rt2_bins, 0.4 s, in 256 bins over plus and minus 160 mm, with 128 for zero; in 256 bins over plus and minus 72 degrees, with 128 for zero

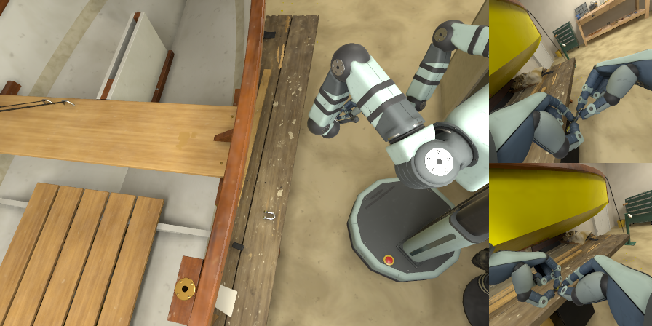R 433 110 863, 27 88 -38, 96 -29 0, 0, tips 12 32 105, 14 44 106, 5 37 56, -8 35 50. L 439 137 847, -8 -32 -94, -97 26 0, 0, tips 15 -29 90, 16 -46 91, 6 -37 53, -9 -36 47. Camera 6 592 1917, 43 -8 -90, -55 -81 -19

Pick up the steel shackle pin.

0 128 128 128 128 128 128 255 128 128 128 128 128 128 128 128 128 128 128 128 128 128 128 128 128 128 220 128 133 128 127 119 128 128 128 132 128 129 131
